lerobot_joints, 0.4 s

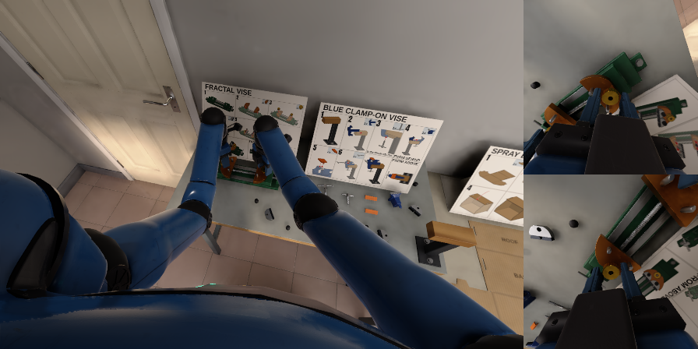R joints -33 46 45 0 -91 -106, 584 115 986, 0 0 -100, 65 76 0, 36. L joints 8 26 80 0 -106 125, 584 285 986, 0 0 -100, 74 68 0, 36. Torso joints 804. Base. Camera 98 16 1716, 53 12 -84, 22 -97 0
{"right_j1.pos": -33.2, "right_j2.pos": 45.6, "right_j3.pos": 45.5, "right_j4.pos": 0.1, "right_j5.pos": -91.2, "right_j6.pos": -106.2, "right_grip.pos": 38, "left_j1.pos": 7.8, "left_j2.pos": 26.0, "left_j3.pos": 80.0, "left_j4.pos": -0.1, "left_j5.pos": -105.7, "left_j6.pos": 124.8, "left_grip.pos": 38, "t1.pos": 803.7, "forward.pos": 0.0, "left.pos": 0.0, "turn_left.pos": 0.0}

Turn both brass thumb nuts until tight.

{"right_j1.pos": -33.2, "right_j2.pos": 46.0, "right_j3.pos": 44.1, "right_j4.pos": 0.0, "right_j5.pos": -90.3, "right_j6.pos": -146.0, "right_grip.pos": 38, "left_j1.pos": 7.8, "left_j2.pos": 25.9, "left_j3.pos": 79.2, "left_j4.pos": -0.1, "left_j5.pos": -105.0, "left_j6.pos": 164.5, "left_grip.pos": 38, "t1.pos": 803.7, "forward.pos": -0.1, "left.pos": 0.0, "turn_left.pos": 0.0}
